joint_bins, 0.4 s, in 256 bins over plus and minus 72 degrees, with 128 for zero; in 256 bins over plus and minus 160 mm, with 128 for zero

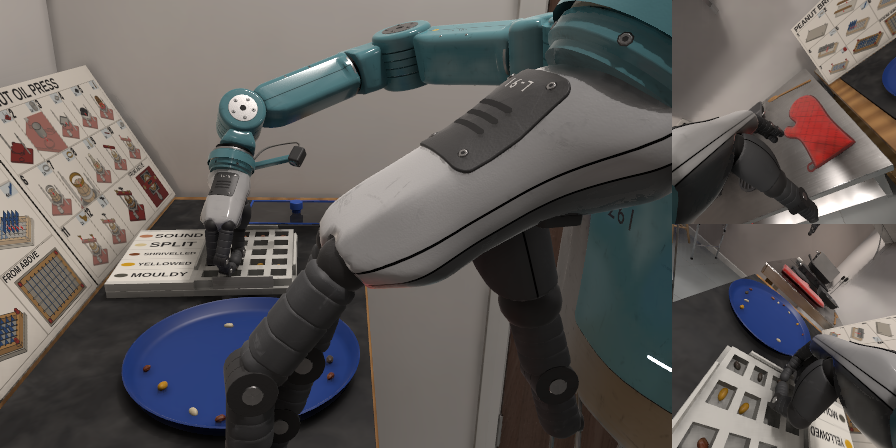R joints 89 69 -97 86 126 -52 -67, 499 -346 37, 2 5 -100, 39 92 5, 0, tips 18 37 106, 19 54 108, 7 44 65. L joints 78 56 -41 132 66 -106 60, 446 244 237, 0 0 -100, -100 0 0, 96, tips 15 12 123, 21 -106 124, 4 -106 125. Torso joints 280. Base. Camera 517 422 391, -20 -92 -35, -98 21 0

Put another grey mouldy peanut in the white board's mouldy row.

128 128 128 128 128 128 128 0 127 123 130 127 133 130 128 127 128 128 128 128 128 128 128 128 255 128 128 128 128 128 128 128 128 128 128 128 128 128
